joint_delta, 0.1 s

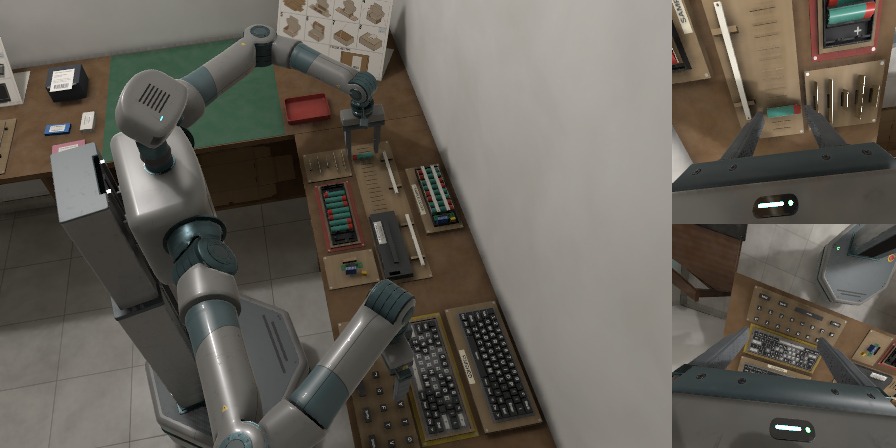R joints 44 100 -27 124 -74 100 -151, 356 -531 1050, 0 0 -100, 0 100 0, 128. L joints 84 40 -93 94 -95 83 -47, 641 238 841, 0 0 -100, -98 20 0, 76. Torso joints 665. Base. Camera 120 -959 2191, 20 57 -80, 93 -37 -4

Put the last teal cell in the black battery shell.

L491498497496493492503500 B500500500
